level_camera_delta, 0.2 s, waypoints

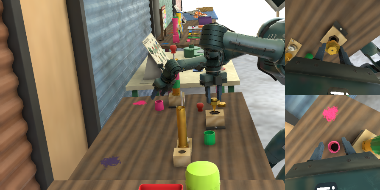R 28 542 1763, -40 79 47, 77 1 64, 58. L 269 499 1484, -1 100 0, 94 1 34, 41. Base. Camera 1339, -3 29 96, 100 10 0

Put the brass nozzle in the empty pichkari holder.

R500500500 L502509504500498500491 B500500500
